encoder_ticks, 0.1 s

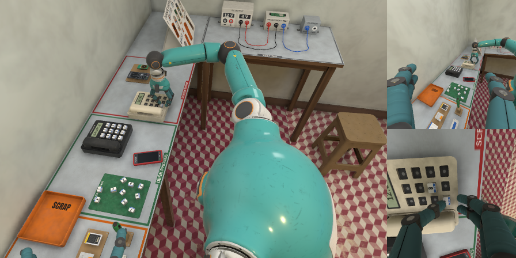R joints 77 91 -54 97 -84 88 20, 479 -427 64, -4 -1 -100, -99 -11 4, 20, tips 0 -19 145, 12 18 147, -12 18 146. L joints 42 64 63 129 -60 87 -91, 326 286 421, 57 -81 -17, -82 -55 -14, 126, tips 0 75 145, 12 -74 147, -12 -74 147. Torso joints 412. Base. Camera 103 334 879, 18 -61 -77, -96 -29 0
2921,3082,1434,3151,1089,3054,2278,20,0,-19,145,12,18,147,-12,18,146,2525,2771,2761,3513,1370,3038,1015,126,0,75,145,12,-74,147,-12,-74,147,412,0,0,2048

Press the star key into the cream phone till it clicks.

2924,3076,1430,3143,1099,3079,2275,20,0,-19,145,12,18,147,-12,18,146,2525,2771,2761,3513,1370,3039,1015,126,0,75,145,12,-74,147,-12,-74,147,412,0,0,2048
